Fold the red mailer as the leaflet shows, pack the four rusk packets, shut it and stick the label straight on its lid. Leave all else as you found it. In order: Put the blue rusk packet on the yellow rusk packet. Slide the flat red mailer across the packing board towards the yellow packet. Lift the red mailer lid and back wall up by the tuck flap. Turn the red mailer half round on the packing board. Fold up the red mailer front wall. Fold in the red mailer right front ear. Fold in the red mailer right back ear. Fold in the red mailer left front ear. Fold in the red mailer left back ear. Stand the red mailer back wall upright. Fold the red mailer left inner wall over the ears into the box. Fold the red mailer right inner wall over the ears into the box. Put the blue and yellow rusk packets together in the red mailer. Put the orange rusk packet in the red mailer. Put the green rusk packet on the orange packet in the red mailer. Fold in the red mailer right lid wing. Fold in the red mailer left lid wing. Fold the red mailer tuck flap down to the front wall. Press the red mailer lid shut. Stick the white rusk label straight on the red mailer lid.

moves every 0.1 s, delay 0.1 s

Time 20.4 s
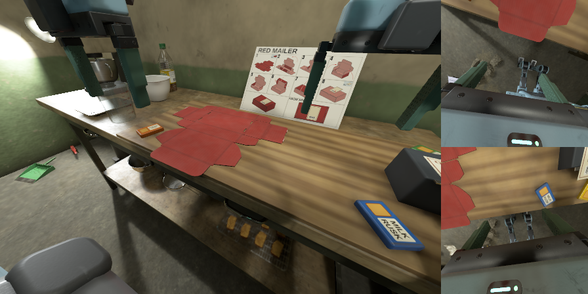C536 R547524298499600499589500455110e586504242 L456519308501600500589500454110e389487277 E527536

hold
E489503
E464509
E433516
E410521
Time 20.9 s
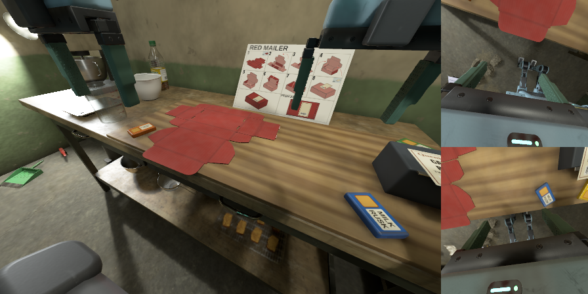C537 R538523303500600499594500466110e584503252 L446519302501600500594500465110e384486264 E520537

E407522
E428517
hold
hold
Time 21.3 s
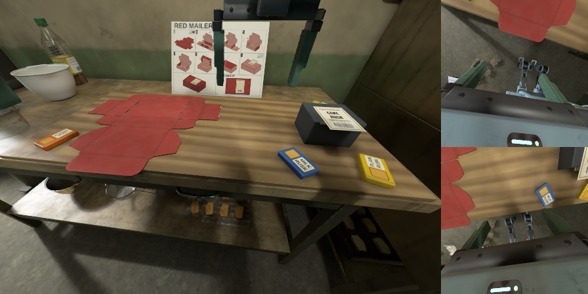C542 R510521312500600499600500498110e570501279 L424517282500600501600500497110e377484225 E501542

hold
hold
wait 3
R500499500 L500499500
R500495500e500494498 L500495500e501494498
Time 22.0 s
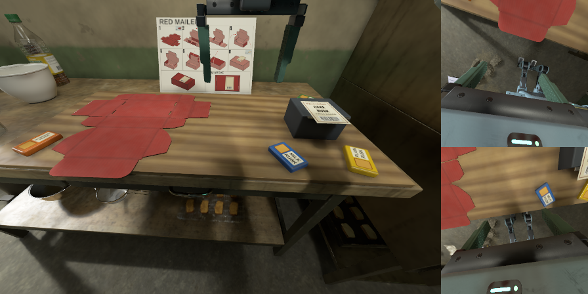C542 R508521313500600499600500500110e569501281 L423516280500600500600500499110e377484223 E500542

R500490499e500489497 L500490499e503487496
R500485499e499485497 L500485499e503482494
R500482499e498482496 L500482499e503479495
R500477500e498478495 L500478500e504476495
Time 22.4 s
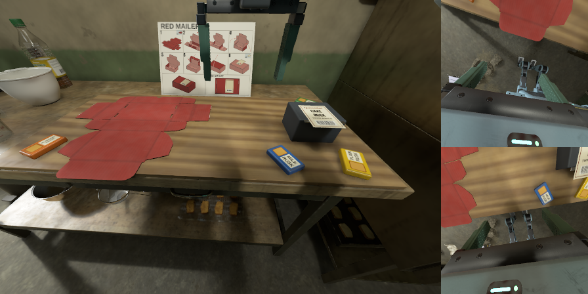C542 R508520314500600499600500500110e568501281 L423516282500600501600500499110e379483222 E500542

R500474500501500500500e496476494 L500474500501500500500e505475495
R500475500e496477495 L500475500e505477496
R500478500e497479496 L500478500e503478497
R500480500e498479497 L500480500e502478498
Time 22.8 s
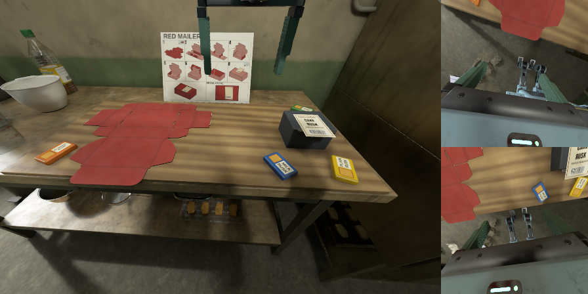C542 R508519316500600500600500500110e567500281 L423514284501600502600500499110e381481223 E500542

R500478500e497478496 L500478500e503477497
R500478500e497479496 L500479500e503478497
R500480500e498480497 L500480500e502479498
R500479500e498479496 L500480500e502478498
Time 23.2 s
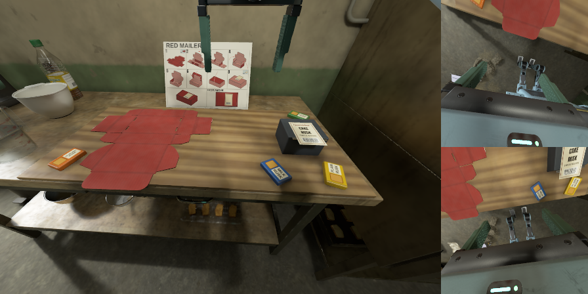C542 R508519319500600500600500501110e566500282 L423514286501600501600499499110e382481224 E500542

R500477500e497478496 L500478500e503477497
R500478499e498478496 L500478499e503477497
R500479499e498478496 L500478499e502477497
R500477500e497477496 L500477500e503476497
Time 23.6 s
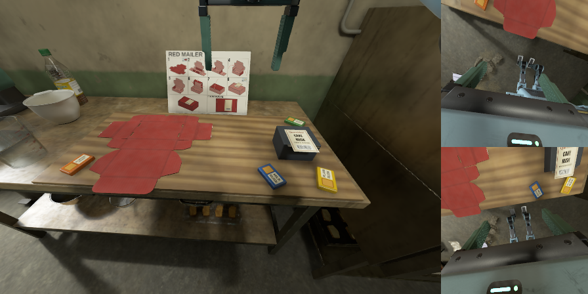C542 R508519321500600500600500500110e565500283 L423514289500600501600500499110e383481226 E500542

R500478500501500500500e498478496 L500479500e502476497
R500479499e498478496 L500479500501500500500e502476496
R500478499e497478495 L500479499e502476496
R500478500e496478495 L500478499e503476497
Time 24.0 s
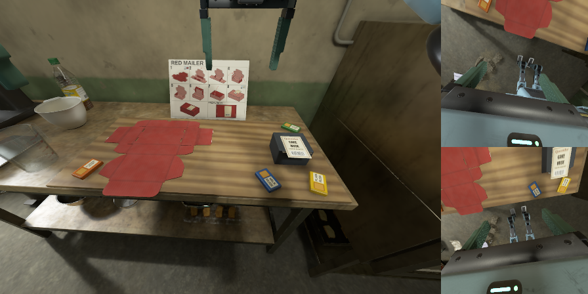C542 R508519325500600501600500500110e564501285 L423515292501600502600499499110e384481228 E500542

R500477500e496478494 L500478499e503475497
R500478500e496478494 L500478500e503474496
R500477500e495477493 L500478500e504473496
R500478500e494477492 L500478500e504473496
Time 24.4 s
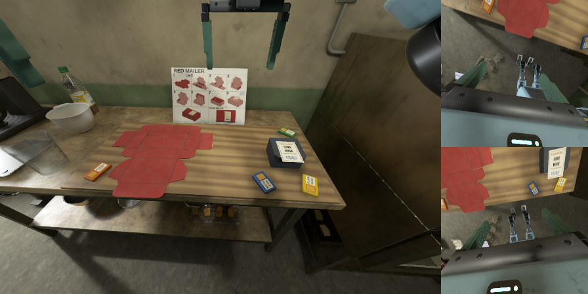C542 R508521331500600501600500501110e562502288 L423517298501600502600499499110e386481232 E500542

R500480500e493478491 L500480500e505474497
R500484501e493481491 L500483501e505476497
R500490502e493485491 L500489502499500500500e504478499
R500495502499500500500e493489492 L500494503e503483500
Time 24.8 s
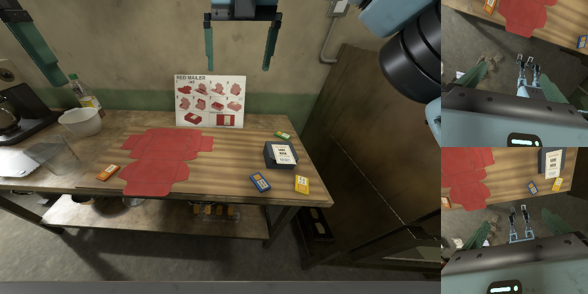C542 R508525339500600501600500500110e559505292 L423520307501600501600499499110e388481240 E500542

R500500503 L500499503499500500500
R500505503 L500503503
R500501501500500500500 L500500501
hold
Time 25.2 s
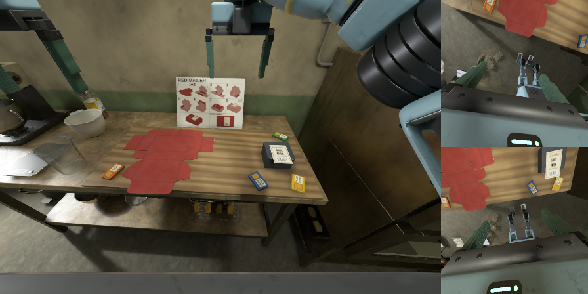C542 R508528343500600499600500500110e558507294 L423523310501600500600499499110e388482243 E500542

hold
hold
R500498500 B502503499
B508508497
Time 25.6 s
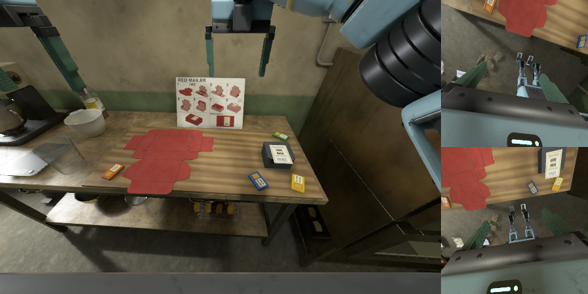C542 R508528343499600499600501500110e557507294 L423523310501600500600499499110e388482244 E500542

B515516495
B522523493
B527528491
B531532490
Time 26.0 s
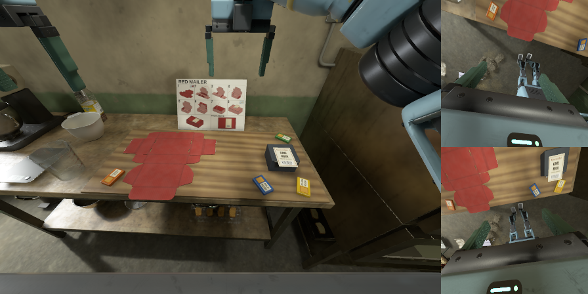C542 R508527343499600500600501500110e558507294 L423523310501600501600499499110e388482243 E500542

B532533490
B531532490
B528529491
B523524492
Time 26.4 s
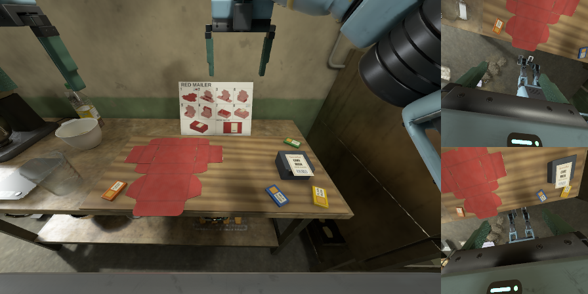C542 R508527343500600499600500500110e558506294 L423523310501600500600499499110e389482243 E500542

B517518494
R503499498500500500500 B510511496
R503498497
hold
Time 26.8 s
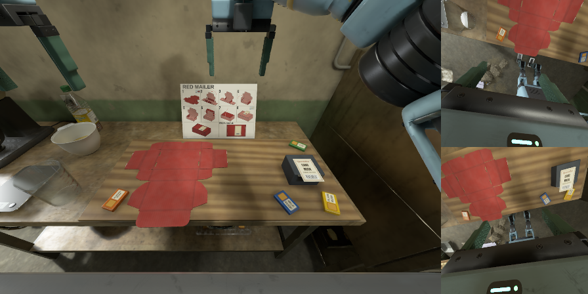C542 R509527343500600499600500500110e558506293 L423523310501600500600499499110e389482243 E500542

hold
hold
hold
R510504495502497500491e526497498
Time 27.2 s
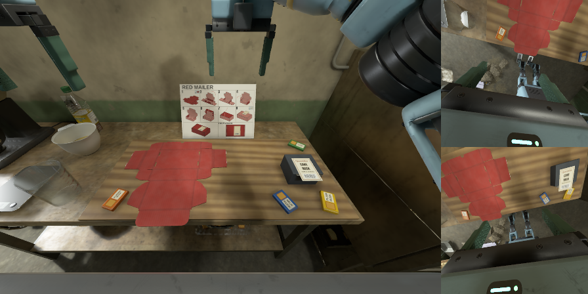C542 R508527343500600499600500500110e557506294 L423523310501600501600499499110e388482243 E500542

R523507486505494501500e551494495
R532508481506493502500e559492490
R533512479506493502493e557494486
R534522478506492502500e559505487
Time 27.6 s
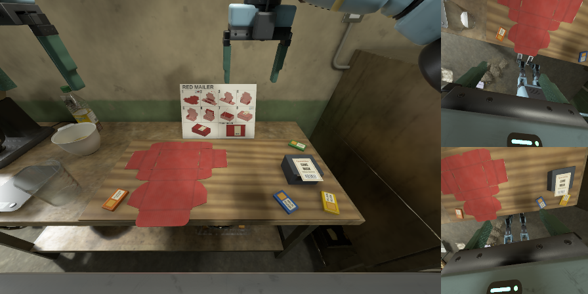C542 R519531336498600508599502510094e580504291 L423523310501600501600499499110e388482243 E500542

R535531478506491502494e561515486
R536538478506491502500e558522485
R536543477506491502495e555526482
R534547478506492502500e550529480
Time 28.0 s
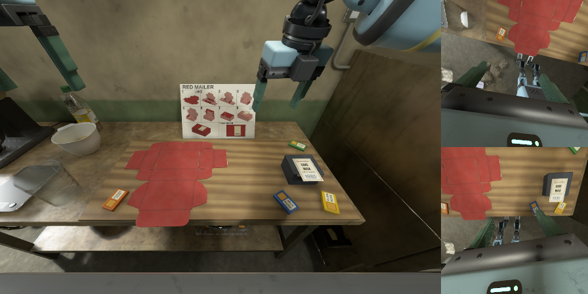C542 R535547326493598517597503523083e606512283 L423523310501600501600499499110e388482243 E500542

R531550480506492501495e545530478
R528551482505493501500
R526554482504493501496
R525554483504493501500
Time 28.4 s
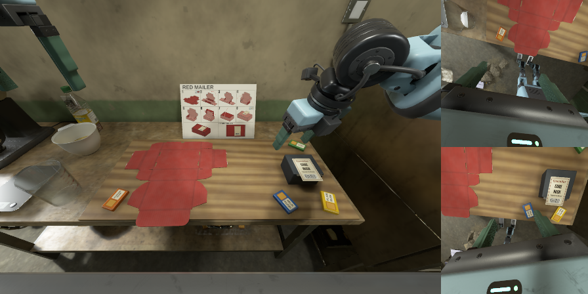C542 R547569318489596524594502534074e623526274 L423523310501600501600499499110e388482243 E500542

R524554484505494501496
R523555485505495501500e526529470
R522556486504495501497e523527469
R521557487504494501500e520526469
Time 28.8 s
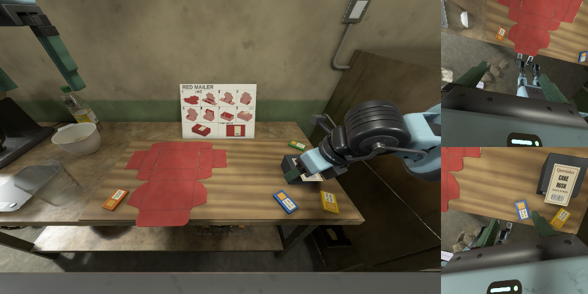C542 R557593312486594530591501541067e635539261 L423523310501600501600499499110e388482243 E500542

R518556489504495501500
R510551497502497501500
R502543505
R498530507
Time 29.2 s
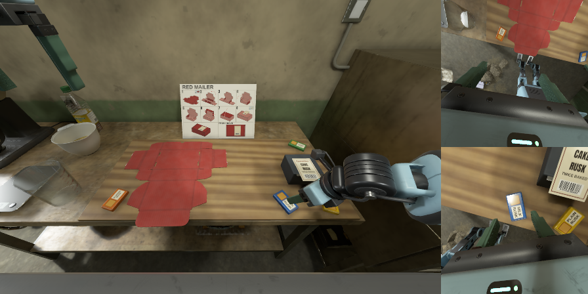C542 R562615310483593532589501546067e638548256 L423523310501600501600499499110e388482243 E500542

R498515504501500500500
R499506501
hold
R501501500
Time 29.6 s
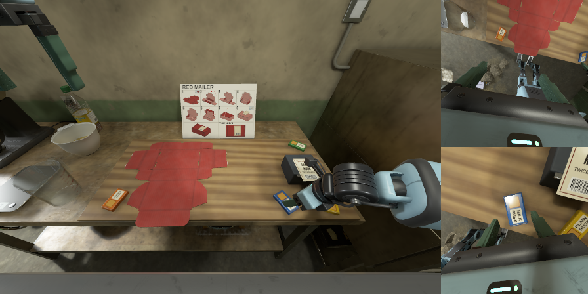C542 R562619311483593533589500546067e637550257 L423523310501600501600499499110e388482243 E500542

hold
hold
hold
hold
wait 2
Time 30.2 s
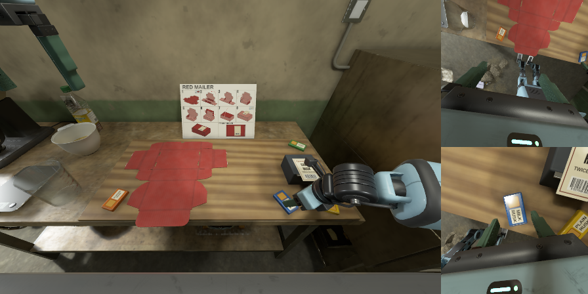C542 R562619311483593533589500546067e637550257 L423523310501600501600499499110e388482243 E500542

hold
R497515507
R495529514
R494533514
R495526511e490508515
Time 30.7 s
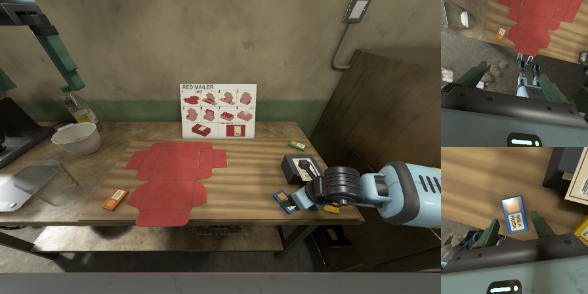C542 R560627315483593533589500546067e635552260 L423523310501600501600499499110e388482243 E500542

R497515505
hold
hold
R500501500500500500494
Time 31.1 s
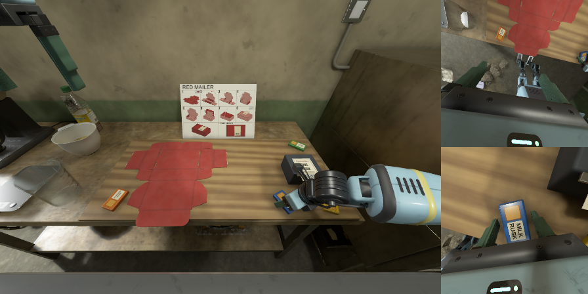C542 R559632317483593533589500546067e633555264 L423523310501600501600499499110e388482243 E500542

hold
R500501500500500500494
hold
R500501500500500500494
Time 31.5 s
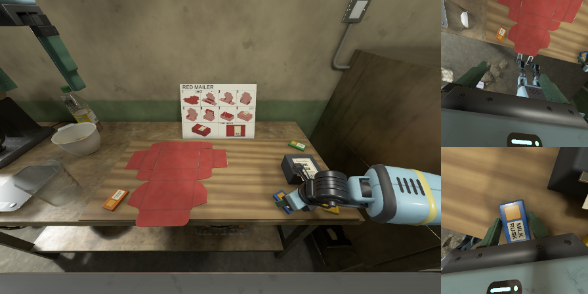C542 R559632317483593533589500546056e633555264 L423523310501600501600499499110e388482243 E500542

hold
R500501500500500500494
hold
R500501500499500500494
hold
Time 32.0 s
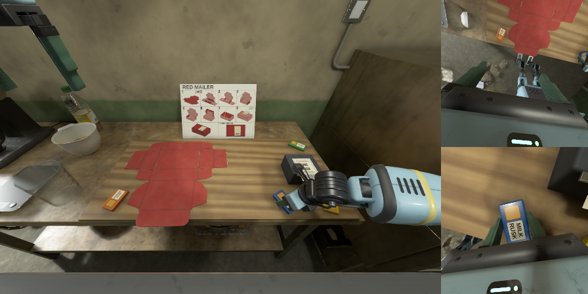C542 R559632317483593533589500546049e633555264 L423523310501600501600499499110e388482243 E500542

hold
hold
R500474500500510500500
R502449501500520500500
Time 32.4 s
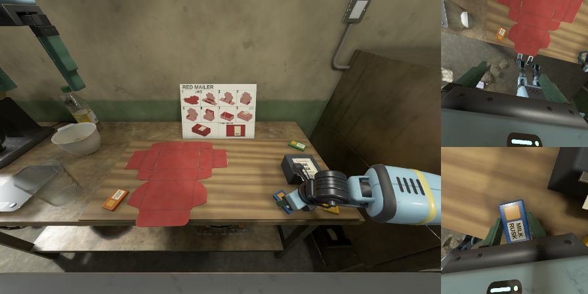C542 R559629317484593534591501541049e633554264 L423523310501600500600499499110e388482243 E500542

R509443501500524499500
R520455499500525499500
R539473499500525500500
R555489498500524500500
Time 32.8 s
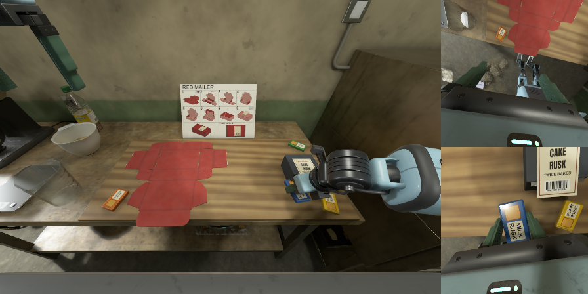C542 R569610317498593537600500506049e637548259 L423523310501600501600499499110e388482243 E500542

R563498497500524500500
R563501497500524500500
R556508498500522500500
R545519498500518499500
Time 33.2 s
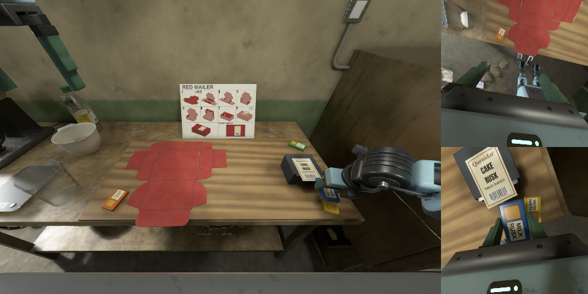C542 R594611316510593536596501472049e643548242 L423523310501600501600499499110e388482243 E500542

R527538499500510499500
R510550499e498508506
R501538500e498504509
R499516500500500500515
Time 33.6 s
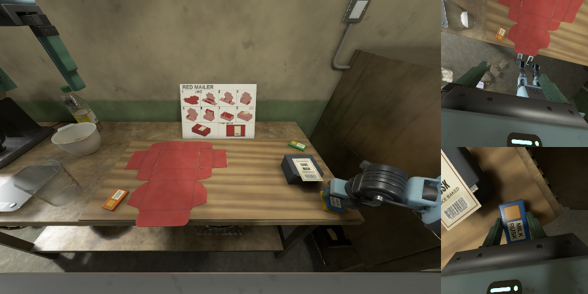C542 R601627315514593534593500463049e642551242 L423523310501600501600499499110e388482243 E500542

R500504500500500500500
hold
hold
hold
hold
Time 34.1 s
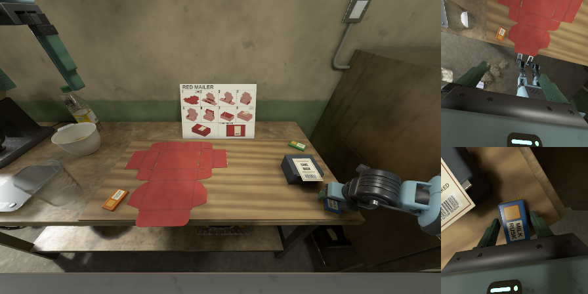C542 R601628315514593534593500463064e642551242 L423523310501600501600499499110e388482243 E500542

R499496500
R499478500
R500459500
R501454499
